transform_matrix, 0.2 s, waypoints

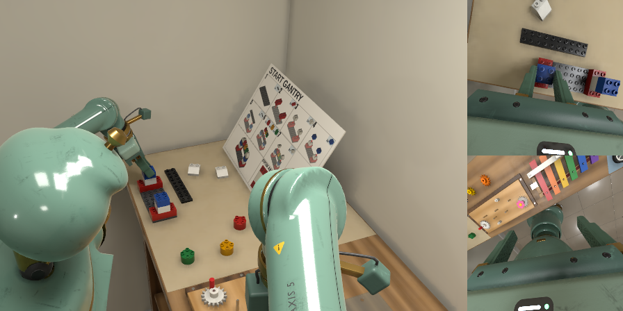R 403 -83 318, 0 0 -100, 0 -100 0, 110. L 194 679 68, 44 13 -89, 28 -96 0, 30. Base. Camera 304 -441 821, 9 84 -54, 99 -10 1
right matrix: 1.000 0.000 -0.002 0.403 0.000 -1.000 0.000 -0.083 -0.002 0.000 -1.000 0.318; gripper: 0.110
left matrix: 0.852 0.285 0.439 0.194 0.252 -0.959 0.132 0.679 0.458 -0.002 -0.889 0.068; gripper: 0.030
base: 0.000 0.000 0.000

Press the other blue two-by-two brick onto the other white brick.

right matrix: 1.000 0.000 -0.001 0.403 0.000 -1.000 0.000 -0.083 -0.001 0.000 -1.000 0.319
left matrix: 0.854 0.283 0.437 0.195 0.251 -0.959 0.131 0.678 0.456 -0.003 -0.890 0.068; gripper: 0.021
